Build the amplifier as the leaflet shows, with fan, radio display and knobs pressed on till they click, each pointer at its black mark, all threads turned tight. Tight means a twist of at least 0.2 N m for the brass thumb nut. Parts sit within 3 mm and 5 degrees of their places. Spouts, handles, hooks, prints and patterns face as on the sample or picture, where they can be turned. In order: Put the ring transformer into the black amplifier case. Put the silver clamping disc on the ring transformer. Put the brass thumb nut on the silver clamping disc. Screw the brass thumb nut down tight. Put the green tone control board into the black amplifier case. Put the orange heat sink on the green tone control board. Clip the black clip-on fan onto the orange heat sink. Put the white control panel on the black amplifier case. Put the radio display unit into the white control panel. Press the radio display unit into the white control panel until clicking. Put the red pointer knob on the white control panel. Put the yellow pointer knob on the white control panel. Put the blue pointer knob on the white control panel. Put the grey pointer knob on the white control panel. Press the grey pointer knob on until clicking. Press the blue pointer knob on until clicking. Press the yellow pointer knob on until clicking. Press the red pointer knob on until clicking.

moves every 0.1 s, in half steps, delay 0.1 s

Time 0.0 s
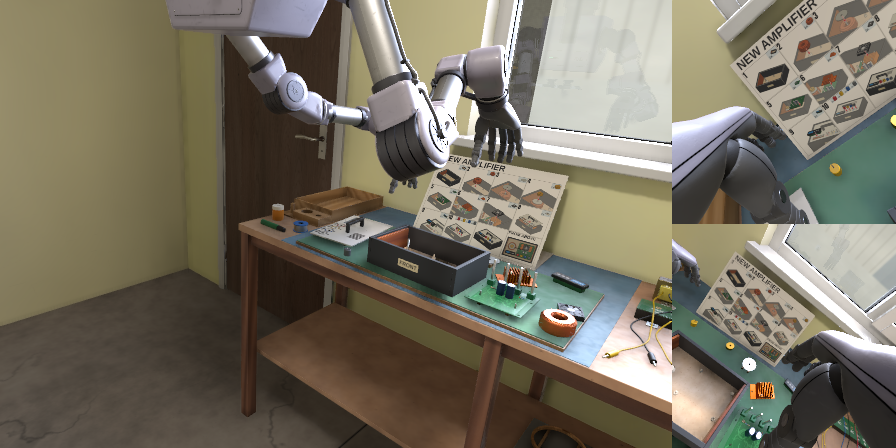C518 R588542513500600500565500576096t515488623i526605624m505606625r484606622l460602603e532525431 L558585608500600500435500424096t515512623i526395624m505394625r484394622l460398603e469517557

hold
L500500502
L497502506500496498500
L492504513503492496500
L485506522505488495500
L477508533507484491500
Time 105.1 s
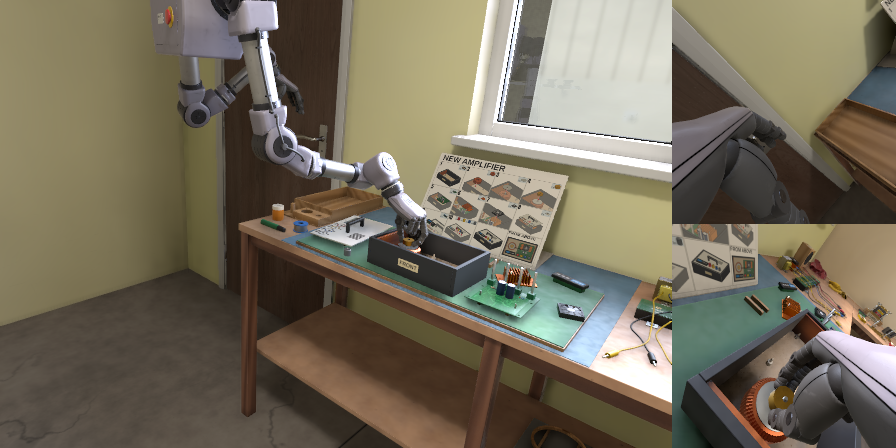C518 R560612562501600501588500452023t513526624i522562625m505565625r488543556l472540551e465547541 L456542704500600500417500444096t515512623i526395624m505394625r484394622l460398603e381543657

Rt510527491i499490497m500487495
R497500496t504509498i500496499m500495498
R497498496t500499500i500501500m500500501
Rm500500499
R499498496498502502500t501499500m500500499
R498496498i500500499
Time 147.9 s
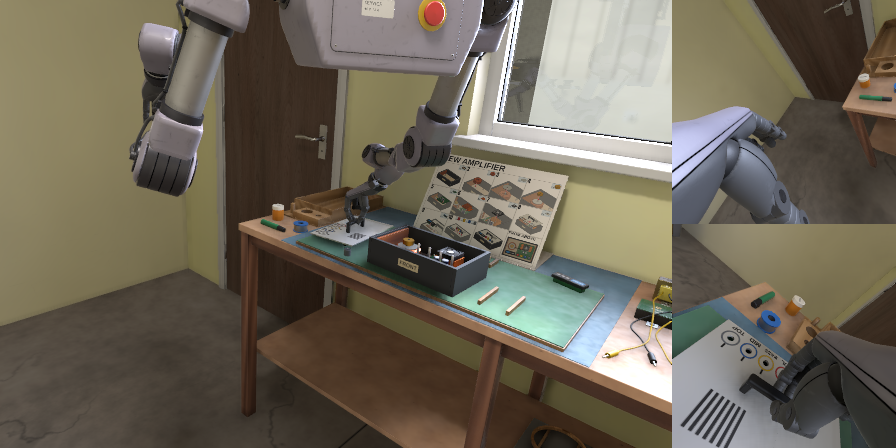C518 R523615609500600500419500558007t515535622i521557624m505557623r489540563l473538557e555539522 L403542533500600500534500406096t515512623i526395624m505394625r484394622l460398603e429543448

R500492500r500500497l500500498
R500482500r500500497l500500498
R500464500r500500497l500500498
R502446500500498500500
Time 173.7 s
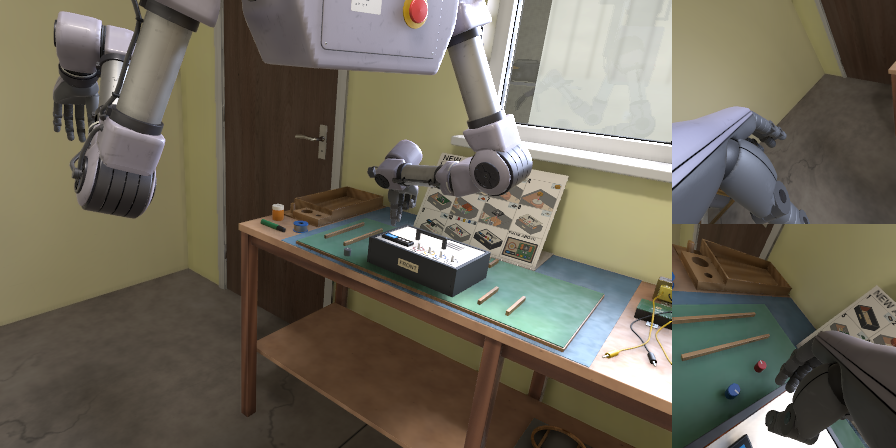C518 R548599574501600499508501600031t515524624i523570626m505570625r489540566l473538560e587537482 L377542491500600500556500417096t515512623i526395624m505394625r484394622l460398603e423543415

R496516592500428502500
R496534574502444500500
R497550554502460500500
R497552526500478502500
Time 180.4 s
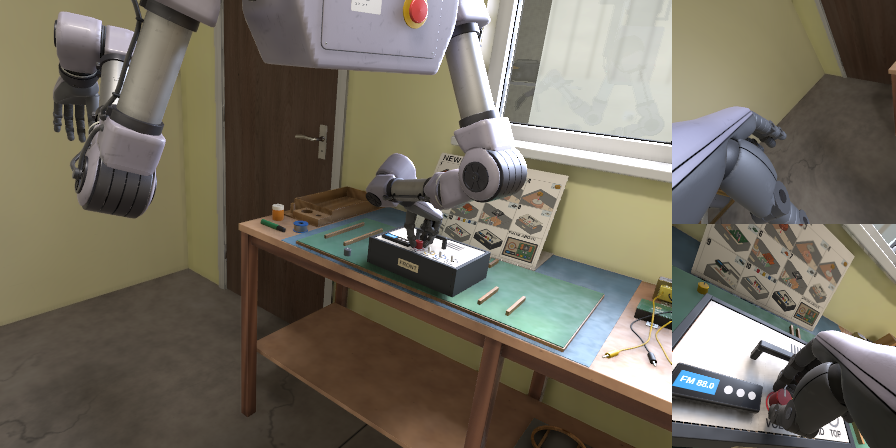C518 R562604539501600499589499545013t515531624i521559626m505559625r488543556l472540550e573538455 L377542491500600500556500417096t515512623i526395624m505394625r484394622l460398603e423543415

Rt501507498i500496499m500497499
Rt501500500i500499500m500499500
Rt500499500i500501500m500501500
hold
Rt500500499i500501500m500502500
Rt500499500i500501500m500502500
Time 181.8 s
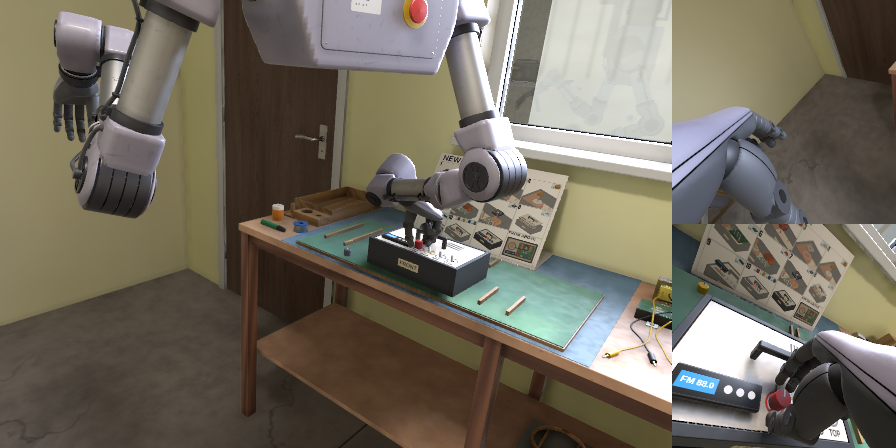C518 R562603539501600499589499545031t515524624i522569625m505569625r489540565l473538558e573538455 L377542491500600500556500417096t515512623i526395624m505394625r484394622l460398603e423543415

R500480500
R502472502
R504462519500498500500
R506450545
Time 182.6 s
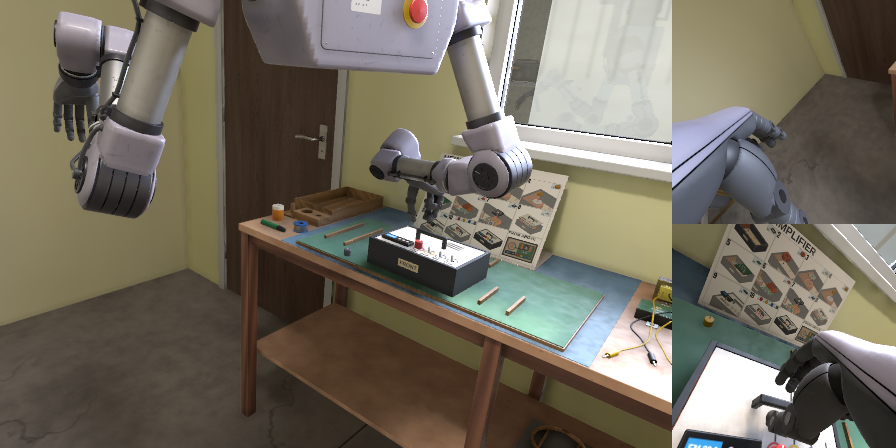C518 R565591558501600499587500549030t515524624i522569625m505569625r489540566l473538559e582539475 L377542491500600500556500417096t515512623i526395624m505394625r484394622l460398603e423543415

R516498625500490500500
R516500625502490500500
R518500625502492500500
R516502621502492500500
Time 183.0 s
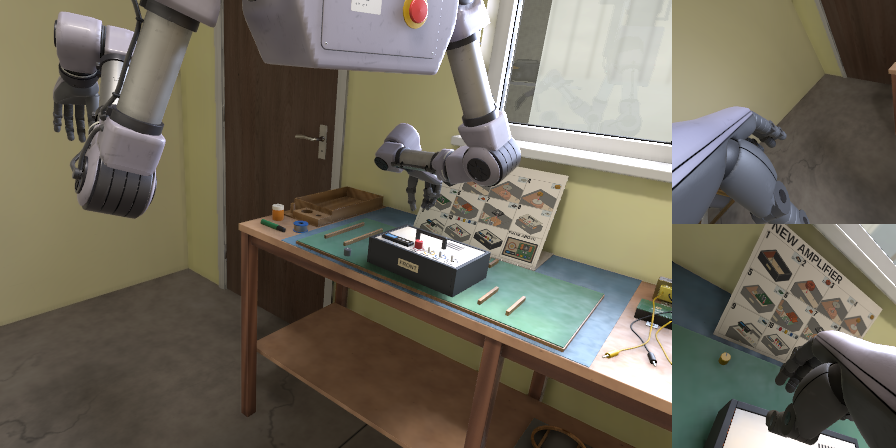C518 R568591585501600499584500555030t515524624i522569625m505569625r489540566l473538559e583538497 L377542491500600500556500417096t515512623i526395624m505394625r484394622l460398603e423543415

R515516617502492500500
R514538609502492500500
R509564584
R504582549502496500500
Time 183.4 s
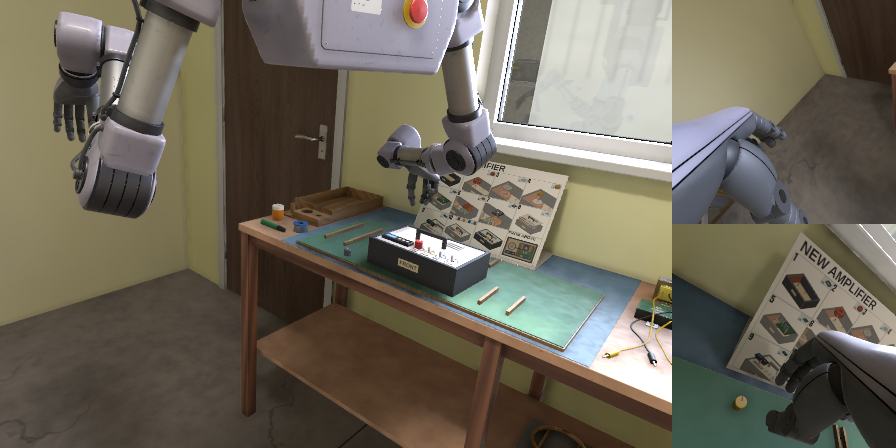C518 R571597607500600499581500558030t515524624i522569625m505569625r489540566l473538559e574538514 L377542491500600500556500417096t515512623i526395624m505394625r484394622l460398603e424543415

R501584520
R499564504
R498538500
hold
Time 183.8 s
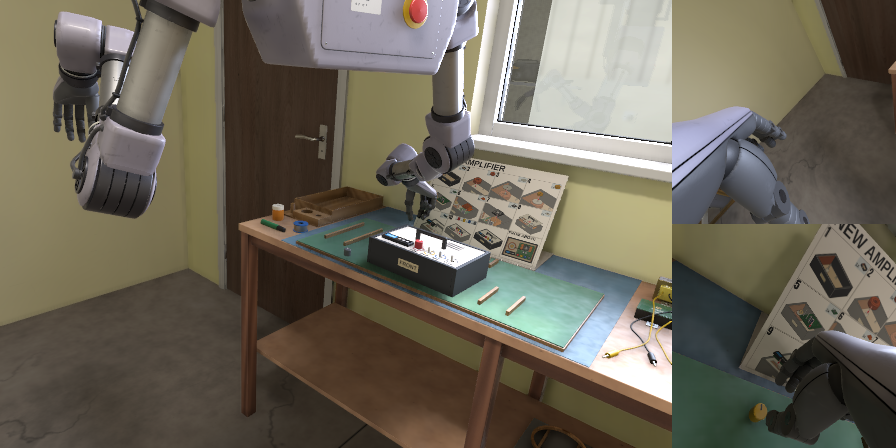C518 R572610610500600500580500559030t515524624i522569625m505569625r489540566l473538559e566539517 L377542491500600500556500417096t515512623i526395624m505394625r484394622l460398603e424543415

R498504498
hold
hold
hold
R500512500
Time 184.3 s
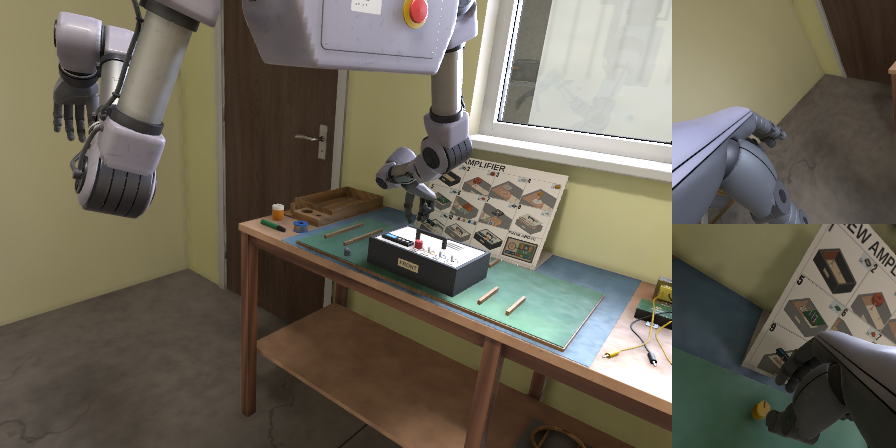C518 R571611610500600500580500559030t515524624i522569625m505569625r489540566l473538559e566539517 L377542491500600500556500417096t515512623i526395624m505394625r484394622l460398603e423543415

R500528500
R500546500
R498554500500502500500
R498548500
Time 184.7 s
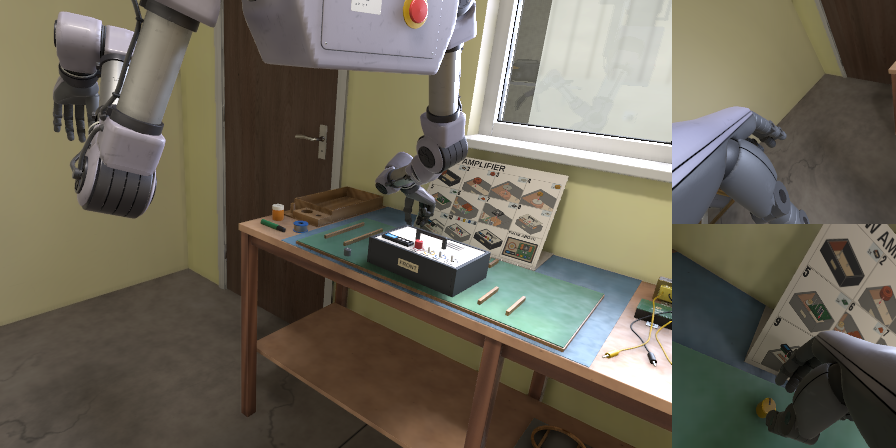C518 R572618610500600500580500559030t515524624i522569625m505569625r489540566l473538559e560539520 L377542491500600500556500417096t515512623i526395624m505394625r484394622l460398603e423543415

R500532500
R502516500
hold
hold
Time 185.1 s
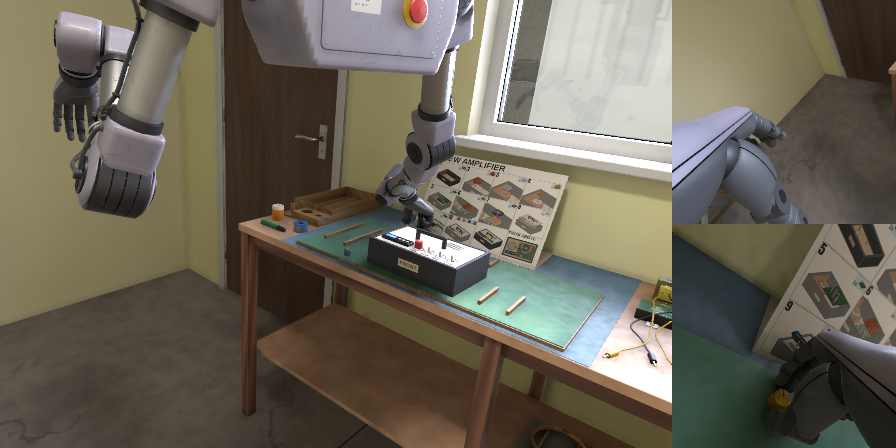C518 R571624610500600500581500559030t515524624i522569625m505569625r489540566l473538559e557538522 L377542491500600500556500417096t515512623i526395624m505394625r484394622l460398603e423543415

hold
Rt500501500i500498500m500499500
Rt500504500i499495500m500495500
Ri499495500
Rt500504500i499494500m500495500
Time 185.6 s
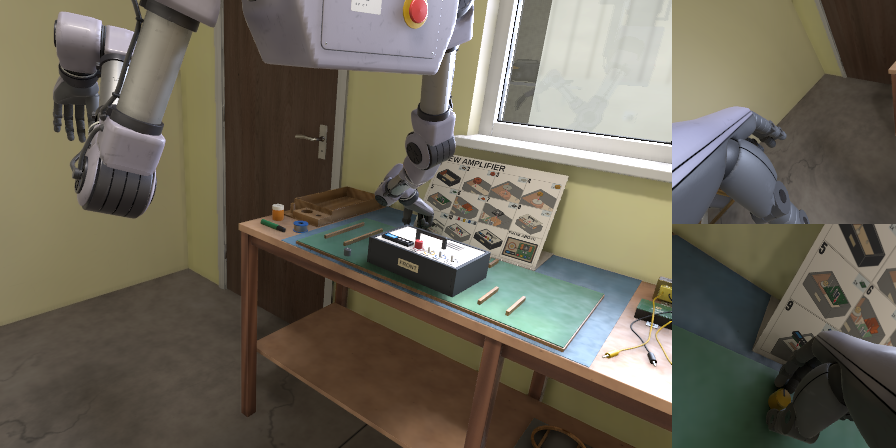C518 R571624610500600500581500559023t515527624i522565626m505565625r489540566l473538559e557538522 L377542491500600500556500417096t515512623i526395624m505394625r484394622l460398603e423543415

Rt500503500i499494500m500495500
Rt500503500i499494500m500495500
Rt500504500i499494500m500495500
Rt500499500i500499499m500495500
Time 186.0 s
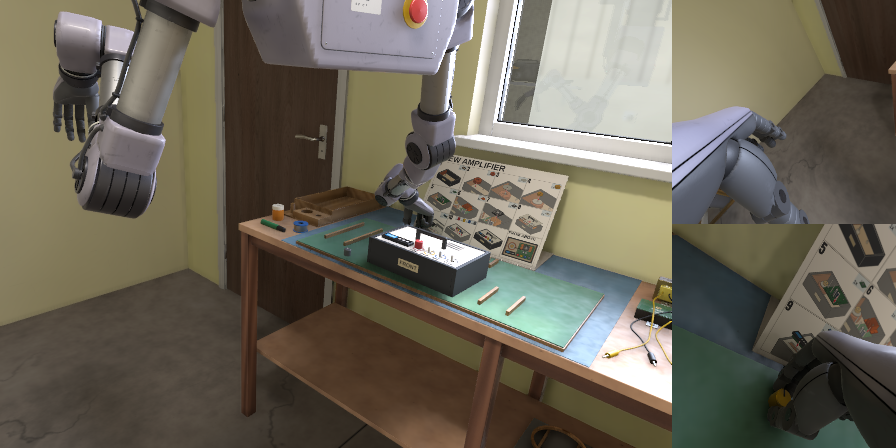C518 R571624610500600500581500559016t515529624i522559626m505560626r489540566l473538559e557538522 L377542491500600500556500417096t515512623i526395624m505394625r484394622l460398603e423543415

Rt501503499i500497498m500499499
Rt501509498i500495498m500498498r500500499l500500499
Rt501514497i499494499m500497498r500500497l500500497
Rt501510498m500497499
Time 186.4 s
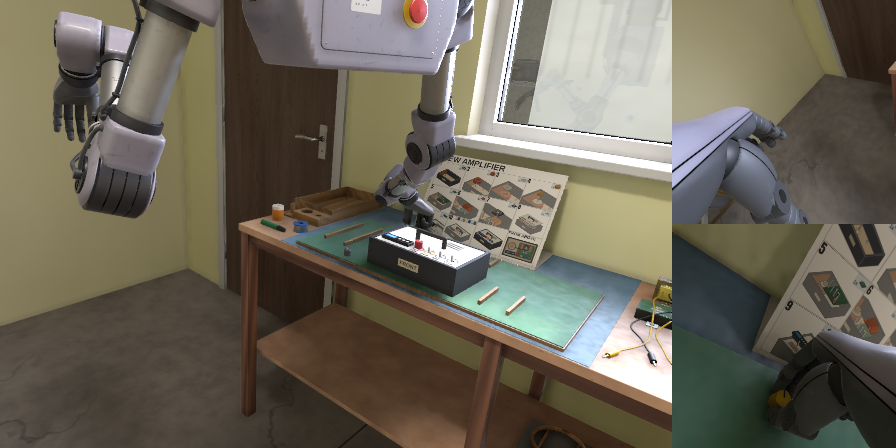C518 R571624610500600500581500559014t515530624i521559626m505559625r489540564l473538558e557538522 L377542491500600500556500417096t515512623i526395624m505394625r484394622l460398603e423543415

R500496500r500500497l500500498
R500486500r500500497l500500498
R500468500m500496498l500500498
R500440500t501509497r500500497l500500498
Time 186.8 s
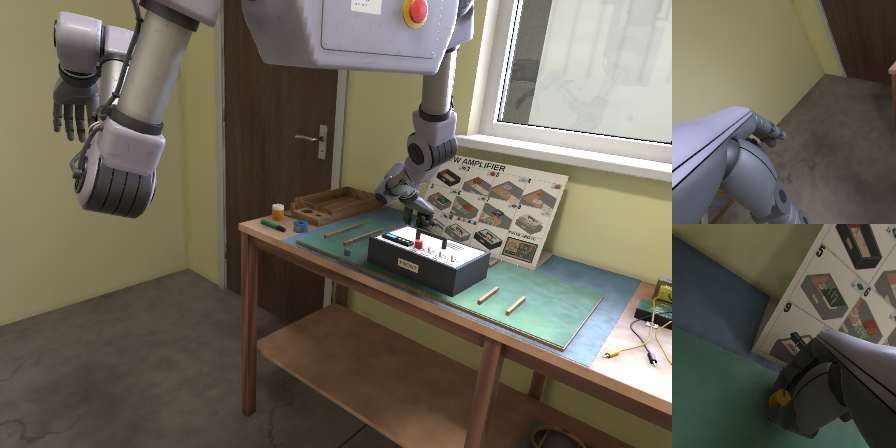C518 R571620610500600500581500559014t515530624i521559626m505559625r489540561l473538555e560539520 L377542491500600500556500417096t515512623i526395624m505394625r484394622l460398603e423543415

R500416498t501510497i499493497l500501498
R502402488t501511497m500496498r500501497l500501498
R499406474t501513496i499492497m500495498l500501498
R497422445498504500500l500501498
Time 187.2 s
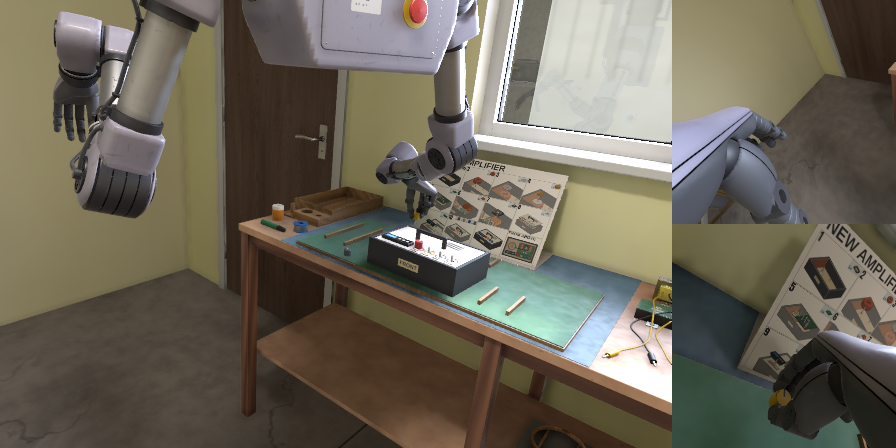C518 R571602607500600501581500559014t515530624i521558625m505559625r488541557l473539552e572538513 L377542491500600500556500417096t515512623i526395624m505394625r484394622l460398603e423543415

R497440419498506500500r500501499
R496466395500508500500t501512497l500501499
R496486380500508500500
R494500374498510500500r500501499
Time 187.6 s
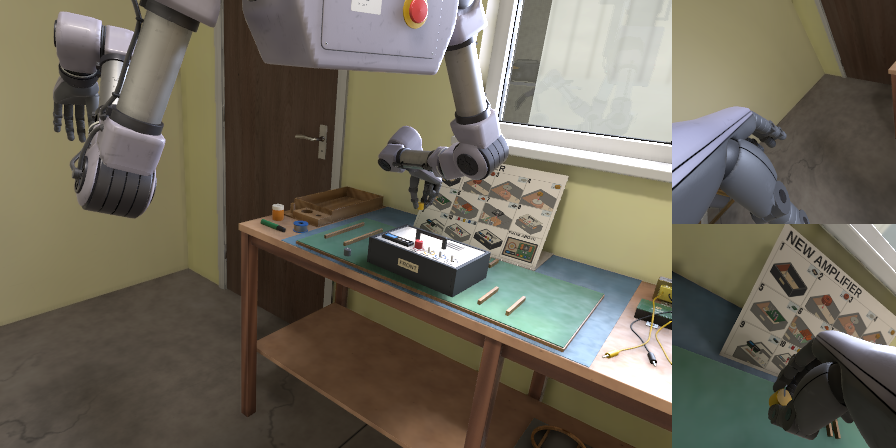C518 R570594587500600501584499555014t515530624i521559625m505559625r488542556l472540551e584538498 L377542491500600500556500417096t515512623i526395624m505394625r484394622l460398603e423543415

R494502374498510500500
R494502374498510500500
R495502372498508502500
R496502374500508502500
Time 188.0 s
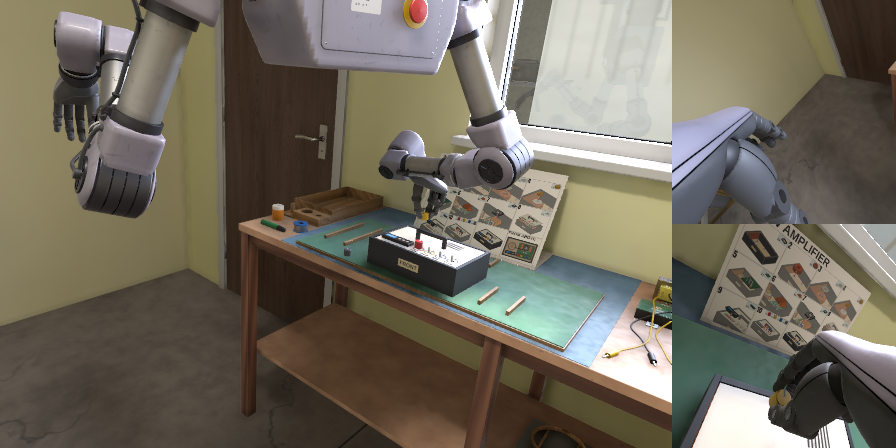C518 R569594561500600500587500549014t515530624i521558625m505559625r488543556l472540551e587537477 L377542491500600500556500417096t515512623i526395624m505394625r484394622l460398603e423543415

R496502376500510500500
R495508382498508500500
R495516400498506500500
R497522433500504500500
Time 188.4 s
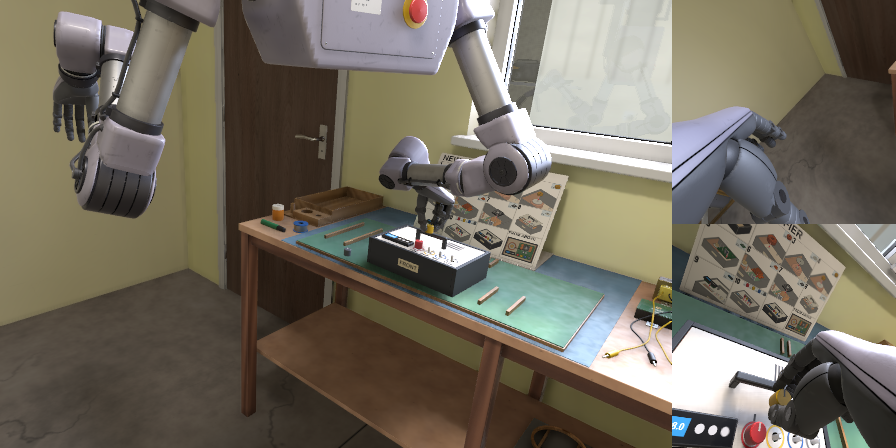C518 R568595537500600500590500544014t515530624i521558625m505559625r488543556l472540551e583534454 L377542491500600500556500417096t515512623i526395624m505394625r484394622l460398603e423543415

R499522464500504500500
R500514488
hold
hold
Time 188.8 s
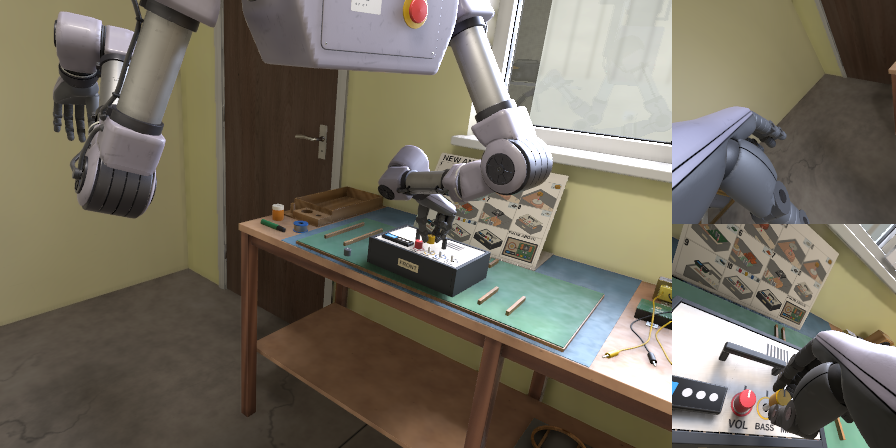C518 R568598532501600500590500543014t515530624i521558625m505559625r488543556l472540551e580533450 L377542491500600500556500417096t515512623i526395624m505394625r484394622l460398603e423543415

R500500500
hold
R500506500502494502500
R500512500502490502500
R502518500502492502500
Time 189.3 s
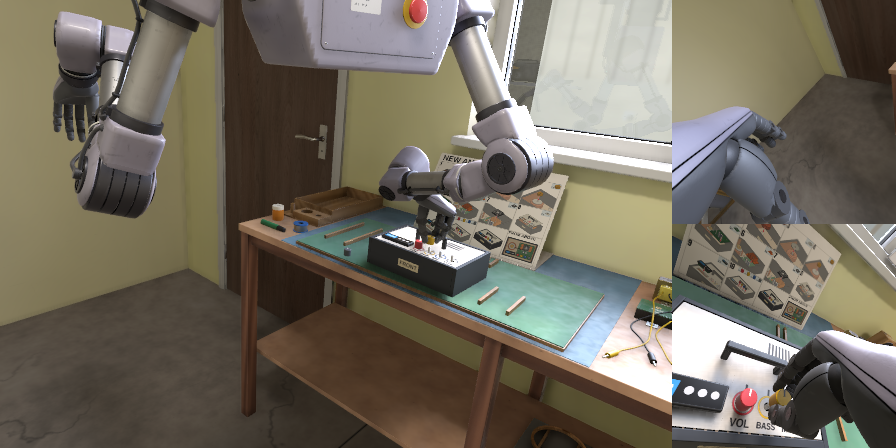C518 R568599532500600501589500546014t515530624i521558625m505559625r488543556l472540551e581532449 L377542491500600500556500417096t515512623i526395624m505394625r484394622l460398603e423543415

R500518502
R500518500
R500516500
R500516500
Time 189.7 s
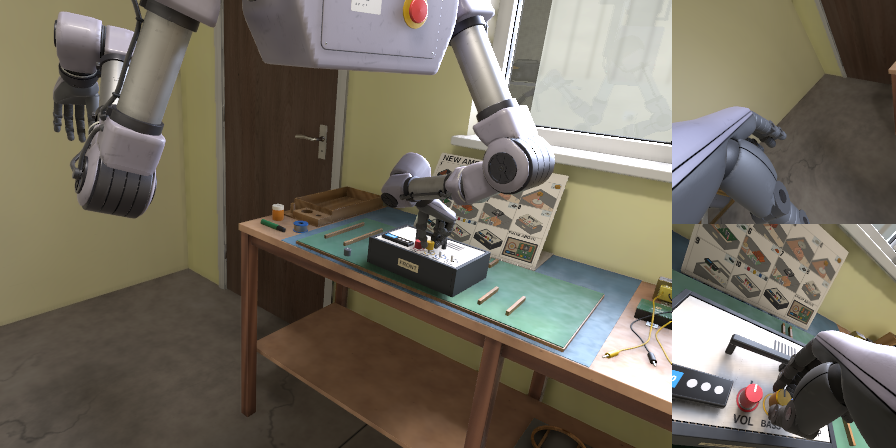C518 R568603533499600501588500547014t515530624i521558625m505559625r488543556l472540551e581532449 L377542491500600500556500417096t515512623i526395624m505394625r484394622l460398603e423543415

R500514500
R500508500
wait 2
Rt501510498i500495499m500497499
Rt500503499i500498499m500499499
Rt500499500i500501500m500501500
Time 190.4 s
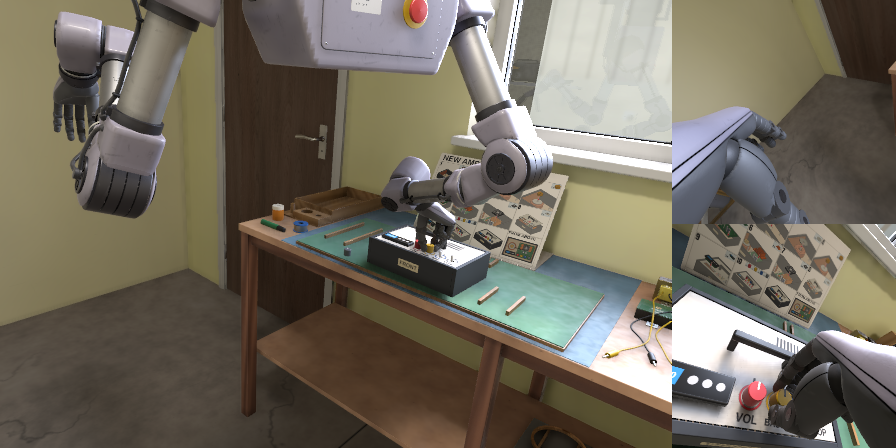C518 R568605533499600501588500547015t514529624i521559625m505559624r488543556l472540551e580533449 L377542491500600500556500417096t515512623i526395624m505394625r484394622l460398603e423543415

hold
Ri500501500m500501500
Rt500499500i500501500m500501500
Rt500497500i500503500m500504500
Rt500493500i501509500m500509501r500499503l500499502
Rt501495500i501509500r500498506l501498505
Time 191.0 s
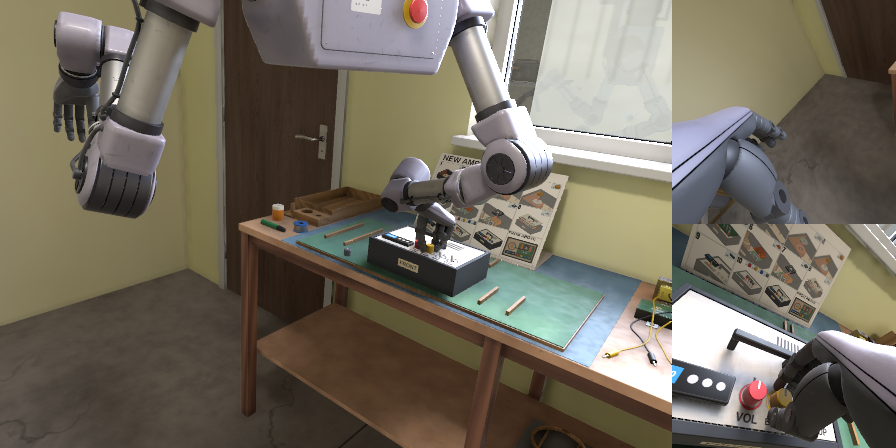C518 R568605533499600501588500547024t514525624i522564625m505565625r488542556l472540551e580533449 L377542491500600500556500417096t515512623i526395624m505394625r484394622l460398603e423543415

Rt501498500r500498507l501498506
Rt500501500i500502500r500499506l500499505
Rr500500504l500500503
Rt500501500r500500503l500500502
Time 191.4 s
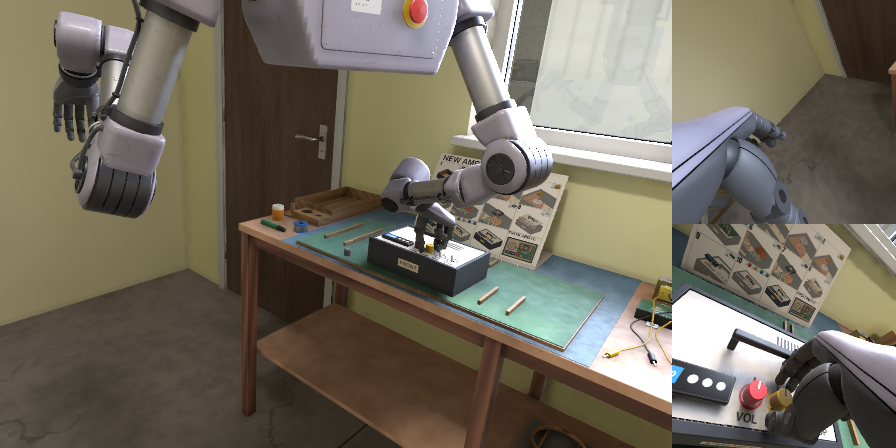C518 R568605533499600501588500547031t515523624i522570626m505569625r489540564l473538558e580533449 L377542491500600500556500417096t515512623i526395624m505394625r484394622l460398603e423543415

R500494500
R500488500l500500501
R502486500
R500486500500498500500
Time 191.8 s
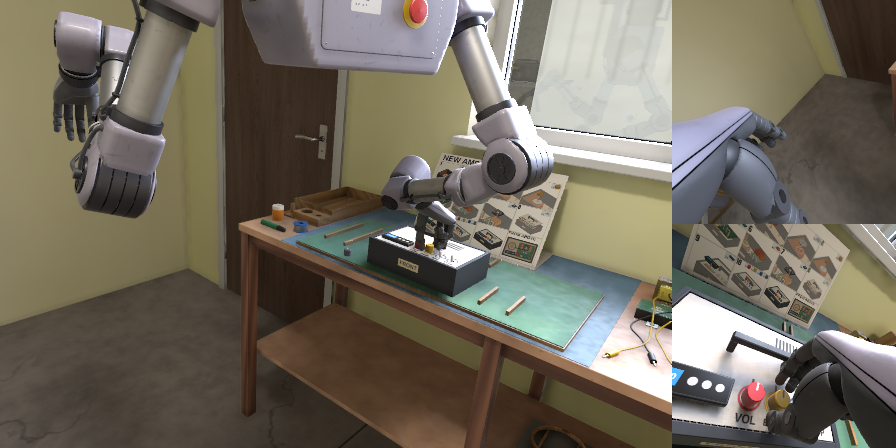C518 R568603533499600501588500547031t515524624i522570626m505569625r489540566l473538559e581532449 L377542491500600500556500417096t515512623i526395624m505394625r484394622l460398603e423543415

R498478502500494500500
R495472507500486500500
R489470519500464498500
R482472530500440498500
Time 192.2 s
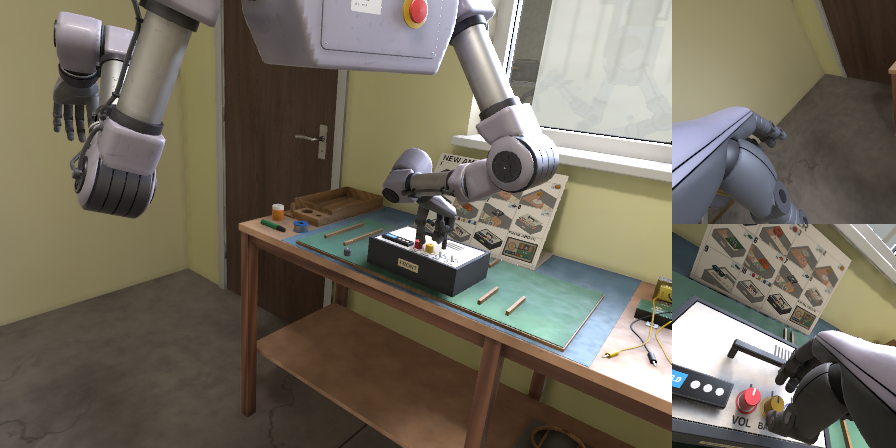C518 R567598535499600501581500558031t515524624i522570626m505569625r489540566l473538559e584531448 L377542491500600500556500417096t515512623i526395624m505394625r484394622l460398603e423543415

R475482535500426500500
R473490539500420500500
R475498539500420500500
R475500539500418500500
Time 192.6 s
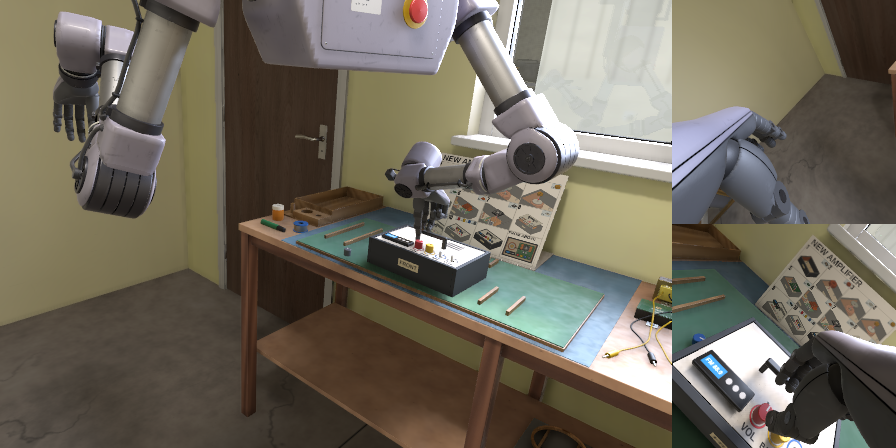C518 R562595542500600500539500592031t515524624i522570626m505569625r489540566l473538559e594526452 L377542491500600500556500417096t515512623i526395624m505394625r484394622l460398603e423543415

R475500539500418500500
R472500541500416502500
R472500541500418502500
R473500539500418502500
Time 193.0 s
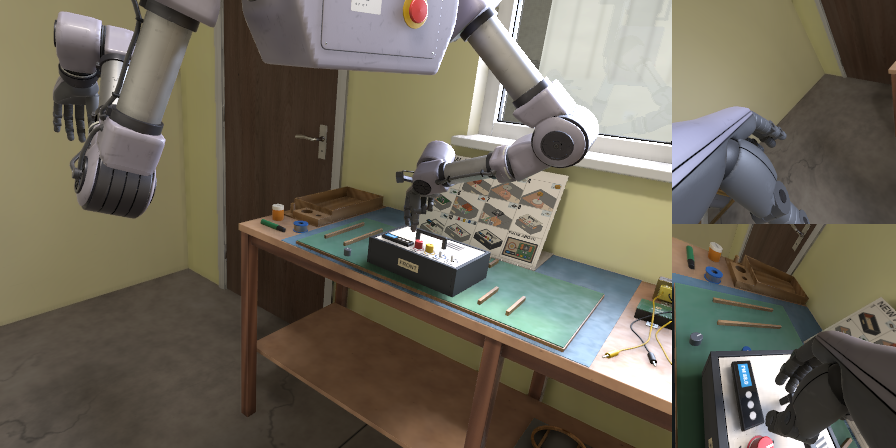C518 R556595550500600500481500598031t515524624i522570626m505569625r489540566l473538559e607519465 L377542491500600500556500417096t515512623i526395624m505394625r484394622l460398603e423543415

R473500539500420500500
R474500541500418500500
R474500541500418502500
R474498541500418502500
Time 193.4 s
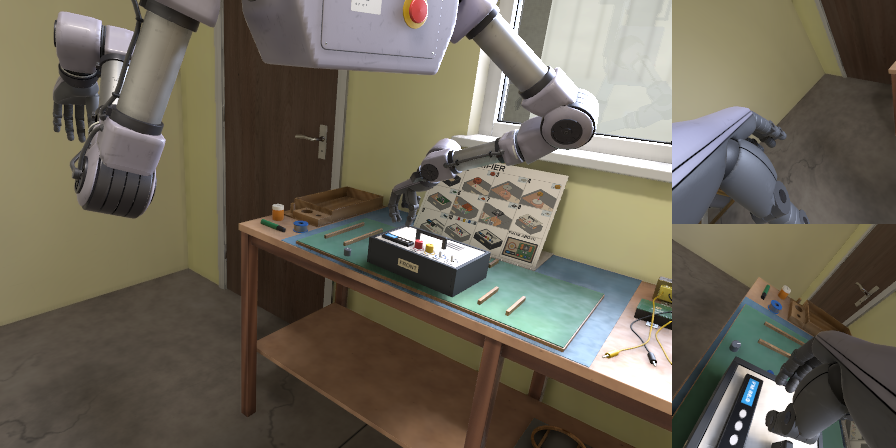C518 R551596558500600500431500572031t515524624i522570626m505569625r489540566l473538559e615513484 L377542491500600500556500417096t515512623i526395624m505394625r484394622l460398603e423543415

R472500541500416500500
R472500543498418500500
R472500541498420500500
R473498539498418500500
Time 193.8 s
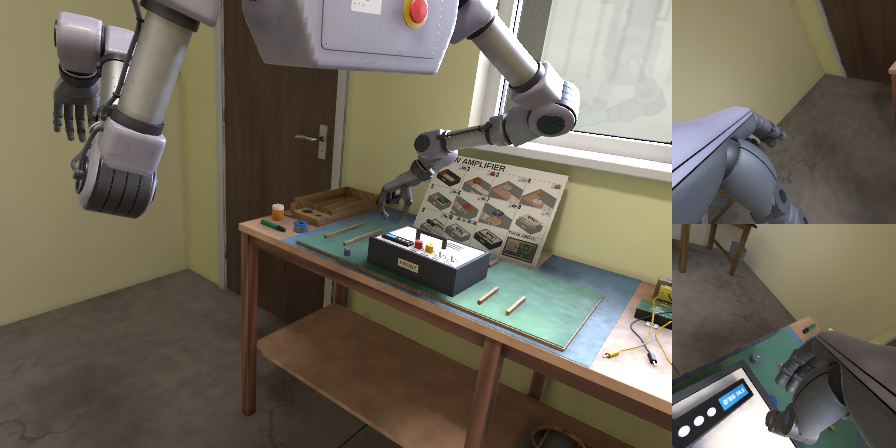C518 R546596567501600500403501523031t515524624i522570626m505569625r489540566l473538559e612513503 L377542491500600500556500417096t515512623i526395624m505394625r484394622l460398603e424543415

R473508539498416500500
R473524539498420502500
R476550531498434502500
R481568522498450500500
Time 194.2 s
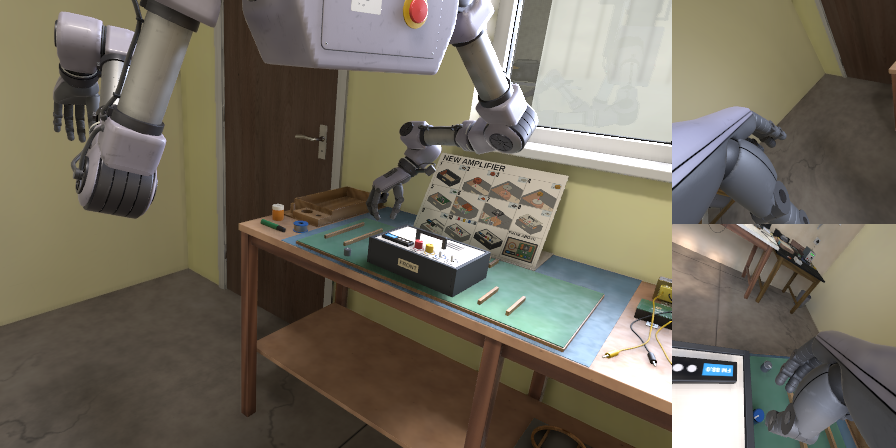C518 R541601574500600501405500468031t515524624i522570626m505570625r489540566l473538559e592528514 L377542491500600500556500417096t515512623i526395624m505394625r484394622l460398603e424543416

R487566508498470498500
R492546503
R500524500
hold
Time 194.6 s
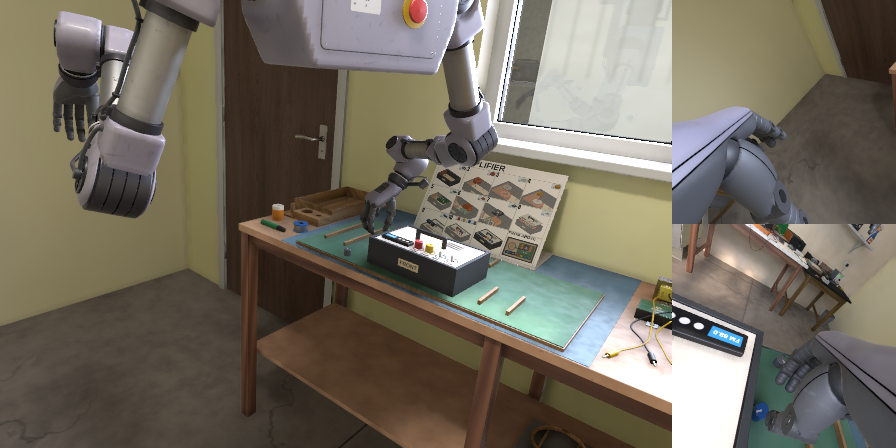C518 R539611576500600500410500456031t515524624i522570626m505570625r489540566l473538559e579534518 L377542491500600500556500417096t515512623i526395624m505394625r484394622l460398603e424543415

R500500500500500500500
R500500500
hold
R500502500
R500512500
R500526500
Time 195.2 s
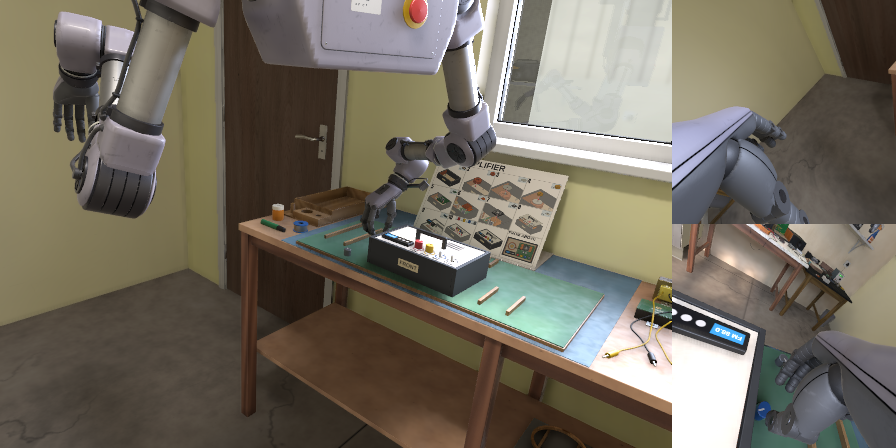C518 R539611576500600500410500456031t515524624i522570626m505570625r489540566l473538559e578534518 L377542491500600500556500417096t515512623i526395624m505394625r484394622l460398603e423543415

R500544500
R500556500
R500548500
R500530500
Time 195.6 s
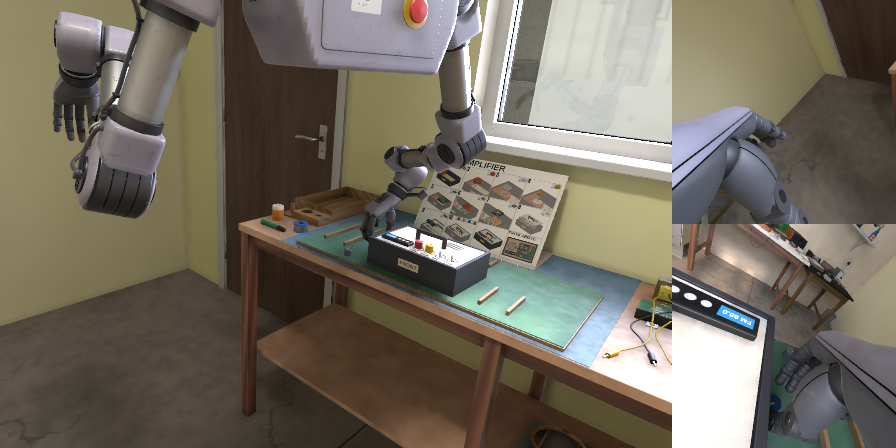C518 R539621576500600499410500456031t515524624i522570626m505570625r489540566l473538559e571536520 L377542491500600500556500417096t515512623i526395624m505394625r484394622l460398603e424543415

R502514500
hold
R500500500
hold
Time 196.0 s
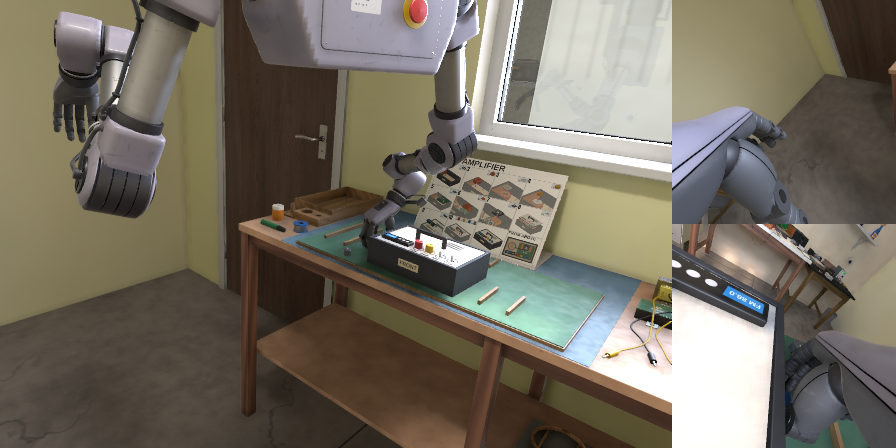C518 R539623576500600500410500456031t515524624i522570626m505570625r489540566l473538559e569536521 L377542491500600500556500417096t515512623i526395624m505394625r484394622l460398603e423543415

Rt500502500i500498500m500498500
Rt500505500i499494500m500495500
Rm500495500
Rt500504500i499494500m500494500
Rt500504500i499494500m500494500
